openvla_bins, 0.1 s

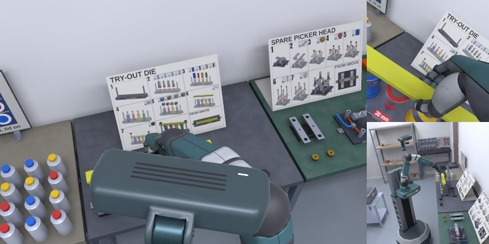R -102 120 1160, -15 70 69, -28 -70 65, 32, tips 16 24 124, 22 70 125, 5 71 125. Base. Camera 1166, -1 -63 -77

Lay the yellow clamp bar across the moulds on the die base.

128 129 129 128 128 128 46 128 128 128 128 128 128 128 128 128 128 128 128
